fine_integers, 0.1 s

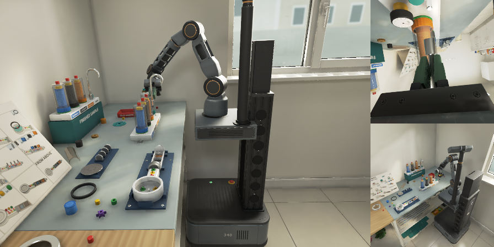R 418 21 147, -3 80 -61, -100 -4 0, 11. Base. Camera 166 1244 427, 5 -94 -35, -100 -4 -4
41757,2116,14729,-17067,16425,8443,1075,0,0,0

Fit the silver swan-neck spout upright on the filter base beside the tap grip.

41249,1792,11394,-17049,16531,8359,39,0,0,-1
